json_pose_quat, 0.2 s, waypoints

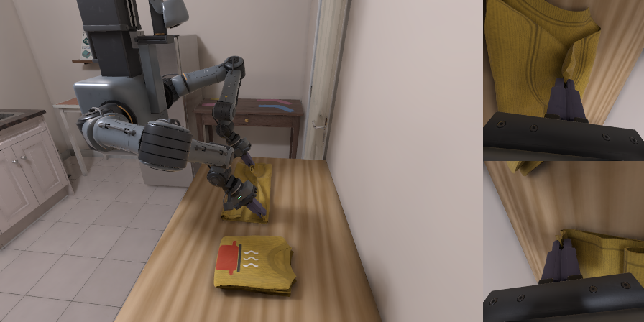R 513 -177 35, 69 0 -72, -72 0 -69, 4. L 447 135 55, 55 0 -83, 83 0 55, 4. Base. Camera 543 -886 624, -12 87 -47, 99 13 -2
{"right": {"position": [0.513, -0.177, 0.035], "rotation": [0.264, -0.655, 0.657, -0.264], "gripper": 0.004}, "left": {"position": [0.447, 0.135, 0.055], "rotation": [0.204, 0.677, 0.677, 0.204], "gripper": 0.004}, "base": [0.000, 0.000, 0.000]}

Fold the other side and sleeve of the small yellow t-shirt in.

{"right": {"position": [0.511, -0.177, 0.032], "rotation": [0.271, -0.652, 0.655, -0.270], "gripper": 0.005}, "left": {"position": [0.440, 0.135, 0.047], "rotation": [0.210, 0.675, 0.675, 0.211], "gripper": 0.005}}
